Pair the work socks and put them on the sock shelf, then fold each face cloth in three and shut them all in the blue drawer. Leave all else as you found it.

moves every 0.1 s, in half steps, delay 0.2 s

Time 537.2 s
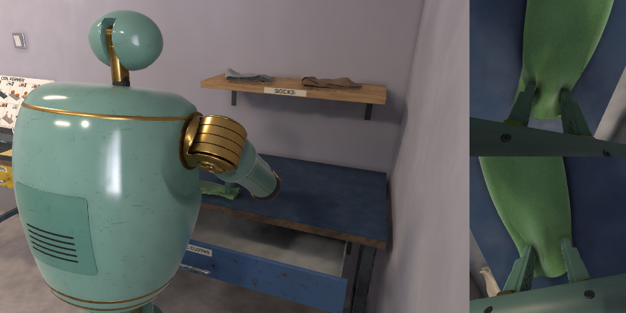C521 R498652543495600501537501593035e523612476 L456653560505600498462499407033e388605534

R500504498500500500497 L500506500500500500497
hold
R500506500500500500497 L498504500500500500497
hold
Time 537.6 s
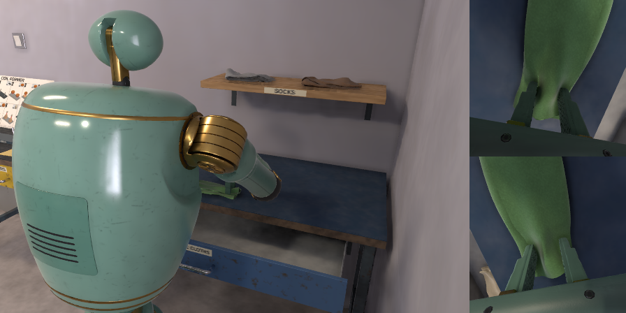C521 R498652543495600502538500593031e523612476 L456653561505600498462500407029e388605534

R500504498500500500497 L500506500
hold
R500506500498500500497
hold
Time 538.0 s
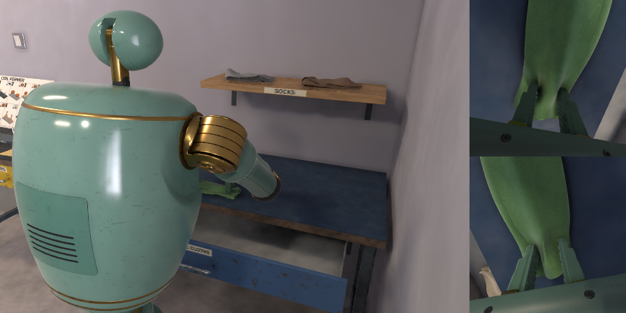C521 R498652543495600502538500593028e523612476 L456653560505600498462500407027e387606534

R500504500500500500497 L500506500498500502497
hold
R500506498500500500497 L500504500500500500497
hold
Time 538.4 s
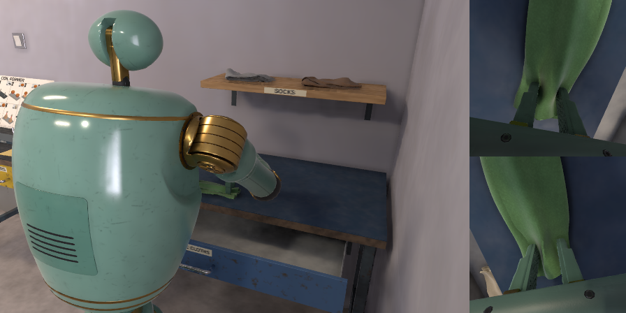C521 R498652543495600501538501593025e523612476 L456653561504600497462499407025e388605534

R500506500500500500497 L498506500500500500497
hold
R500504498500500500497 L500506500500500500497
hold
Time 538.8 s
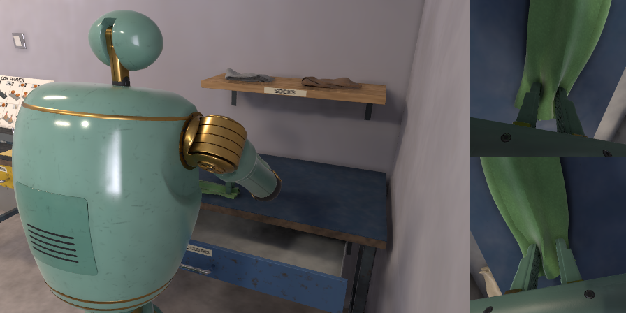C521 R498652544495600502538500593023e523612476 L456653561505600498462500407021e388605534

R500506500498500500497 L498504500500500502497
hold
R500506498500500500497 L500506500500500500497
hold
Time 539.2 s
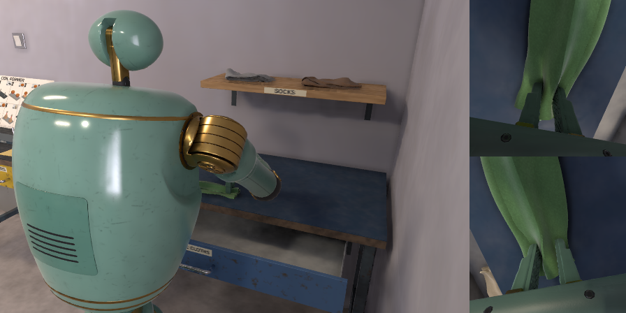C521 R498652544495600501538501593021e523612476 L456653560504600498462499407017e388605534

R500504498500500500497 L500506500500500500497
hold
R500506500498500500497 L498504500500500500497
hold
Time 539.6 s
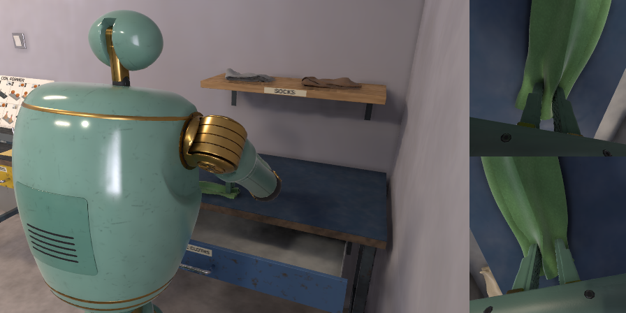C521 R498652543495600502538500593020e523612476 L456653561505600498463500407015e388605534

R500506498500500500497 L500506500500500502497
hold
R502506498500500500497 L500506500498500500497
hold
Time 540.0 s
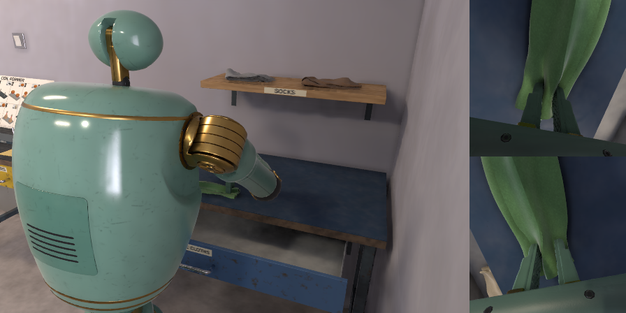C521 R498652543495600502538500593020e523612476 L456653561504600498463500407014e388605534

R500506500498500500497 L498504500500500500500
hold
R500506498498500500497
hold
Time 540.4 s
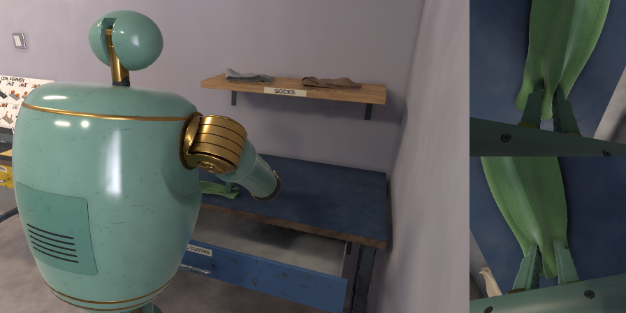C521 R498652544495600502538500593019e523612476 L456653561505600497463499407014e388605534

hold
R500496498 L500496500
R502486498 L498486500
R502480498500500500497 L498480500500500500497
R500474498500500500497 L500474498
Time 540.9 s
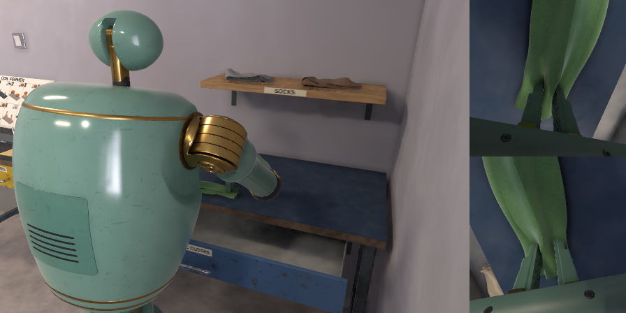C521 R498651543495600501538501593019e523611476 L456652561505600497463499407014e388605534

R500466498500500500497 L500466498500500500497
R498458498500500500497 L500456500
R499454496500500500497 L498452500
R499456496500500500497 L498456498
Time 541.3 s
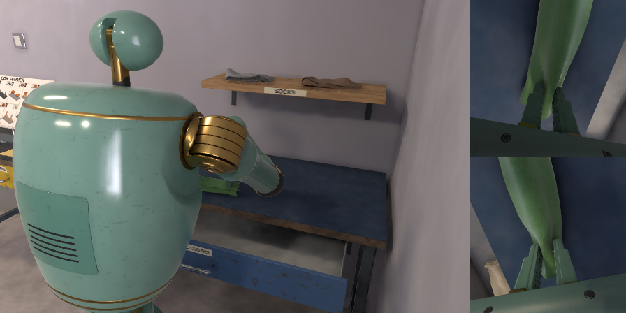C521 R498645543495600501538501593017e525609477 L456645561505600497463499407014e387602536

R498472498500500500497 L500474498
hold
R500500500500500500497
hold
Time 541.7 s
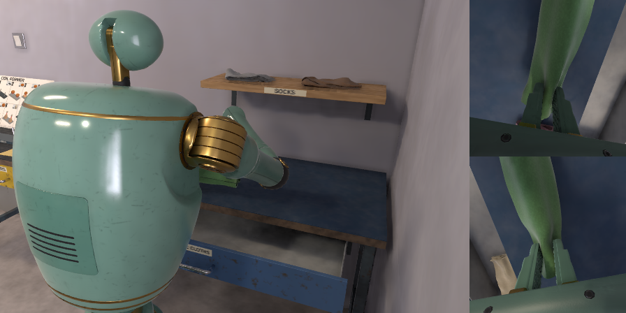C521 R498637543495600502538500593016e528604479 L456638560505600497463499407014e387597538

hold
R497496492 L497496492
R496494485 L494494485
R496492483 L495492481
R495494479 L495494479
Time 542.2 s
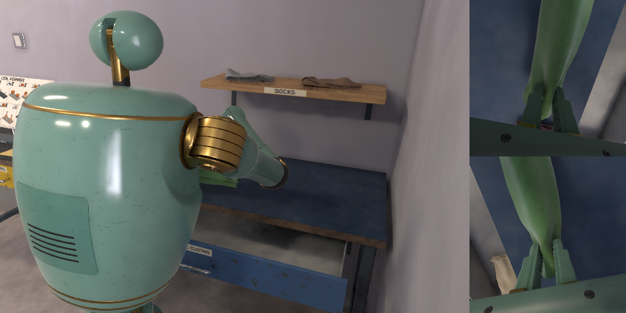C521 R498637542495600502538500593016e529604479 L456638560505600497463499407014e386597538

R494498469 L494496469
R492500456498498500500 L490498456
R491500450e533494479 L489498452e484506498
R489500450 L489500452e486508496
